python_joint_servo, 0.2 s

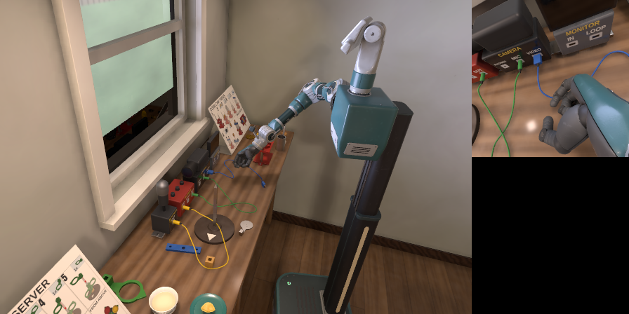R joints 23 73 -67 100 -119 9 -91, 450 -246 88, 13 81 -57, 79 -43 -43, 8, tips 18 30 106, 18 64 108, 7 44 74, -10 40 66, -21 39 60. Torso joints 843. Base. Camera 409 1136 1006, 4 -85 -52, -99 -8 6
arm.servo_j([0.398, 1.267, -1.173, 1.750, -2.070, 0.155, -1.586])
arm.gripper.move(0.008)
arm.move_thumb(0.018, 0.030, 0.106)
arm.move_index(0.018, 0.064, 0.108)
arm.move_middle(0.007, 0.044, 0.074)
arm.move_ring(-0.010, 0.040, 0.066)
arm.move_little(-0.021, 0.039, 0.060)
torso.move(0.843)
base.move(0.000, 0.000, 0.000)

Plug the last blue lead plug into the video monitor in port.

arm.servo_j([0.426, 1.285, -1.262, 1.751, -2.086, 0.050, -1.735])
arm.gripper.move(0.009)
arm.move_thumb(0.017, 0.030, 0.106)
arm.move_index(0.017, 0.063, 0.108)
arm.move_middle(0.007, 0.044, 0.075)
arm.move_little(-0.021, 0.039, 0.059)
